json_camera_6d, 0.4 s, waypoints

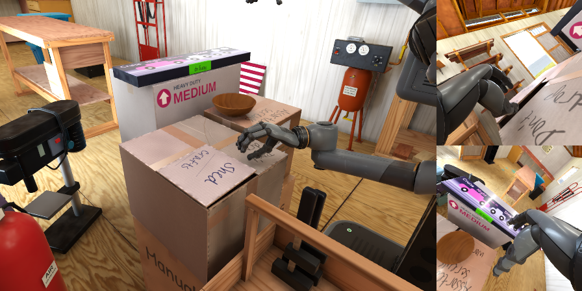R 157 -497 933, -2 86 50, -73 -36 58, 96, tips 17 -13 122, 29 106 124, 6 107 125, -18 107 121. L 80 12 770, -78 60 18, 60 64 48, 35, tips 17 -21 124, 26 -73 125, 6 -73 125, -15 -73 121. Camera 1200, 2 -86 -50
{"right": {"position": [0.157, -0.497, 0.933], "rotation": [-0.679, 0.354, -0.643, -0.733, -0.357, 0.579], "gripper": 0.096, "thumb": [0.017, -0.013, 0.122], "index": [0.029, 0.106, 0.124], "middle": [0.006, 0.107, 0.125], "ring": [-0.018, 0.107, 0.121]}, "left": {"position": [0.080, 0.012, 0.770], "rotation": [-0.172, -0.483, 0.858, 0.601, 0.639, 0.480], "gripper": 0.035, "thumb": [0.017, -0.021, 0.124], "index": [0.026, -0.073, 0.125], "middle": [0.006, -0.073, 0.125], "ring": [-0.015, -0.073, 0.121]}}

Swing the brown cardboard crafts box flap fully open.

{"right": {"position": [0.157, -0.497, 0.933], "rotation": [-0.679, 0.354, -0.643, -0.733, -0.357, 0.578], "gripper": 0.096, "thumb": [0.017, -0.013, 0.122], "index": [0.029, 0.106, 0.124], "middle": [0.006, 0.107, 0.125], "ring": [-0.018, 0.107, 0.121]}, "left": {"position": [0.074, 0.013, 0.772], "rotation": [-0.171, -0.489, 0.855, 0.597, 0.639, 0.484], "gripper": 0.035, "thumb": [0.017, -0.021, 0.124], "index": [0.025, -0.073, 0.125], "middle": [0.006, -0.072, 0.124], "ring": [-0.015, -0.073, 0.121]}}
